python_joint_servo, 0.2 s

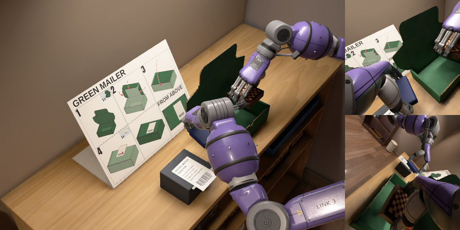R joints 87 36 -50 87 83 -74 -50, 576 -101 133, 20 -2 -98, 8 100 0, 85, tips 15 -2 125, 21 97 125, 4 97 125, -13 97 122. L joints 77 38 -37 97 57 -76 21, 587 143 139, -8 -19 -98, -94 33 1, 70, tips 15 -5 124, 21 -90 125, 4 -90 125, -12 -90 122. Torso joints 410. Base. Camera 150 934 1035, 42 -60 -68, -82 -58 0
right.servo_j([1.524, 0.623, -0.879, 1.521, 1.454, -1.299, -0.878])
right.gripper.move(0.085)
right.move_thumb(0.015, -0.002, 0.125)
right.move_index(0.021, 0.097, 0.125)
right.move_middle(0.004, 0.097, 0.125)
right.move_ring(-0.013, 0.097, 0.122)
left.servo_j([1.336, 0.659, -0.642, 1.689, 1.003, -1.335, 0.368])
left.gripper.move(0.070)
left.move_thumb(0.015, -0.005, 0.124)
left.move_index(0.021, -0.090, 0.125)
left.move_middle(0.004, -0.090, 0.125)
left.move_ring(-0.012, -0.090, 0.122)
torso.move(0.410)
base.move(0.000, 0.000, 0.000)

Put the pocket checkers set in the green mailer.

right.servo_j([1.517, 0.566, -0.928, 1.401, 1.440, -1.228, -0.966])
right.gripper.move(0.070)
right.move_thumb(0.015, 0.029, 0.125)
right.move_index(0.021, 0.081, 0.126)
right.move_middle(0.005, 0.087, 0.125)
right.move_ring(-0.013, 0.093, 0.122)
left.servo_j([1.333, 0.661, -0.641, 1.694, 1.000, -1.332, 0.372])
left.gripper.move(0.055)
left.move_thumb(0.014, -0.027, 0.122)
left.move_index(0.021, -0.078, 0.125)
left.move_middle(0.004, -0.084, 0.125)
left.move_ring(-0.013, -0.085, 0.122)
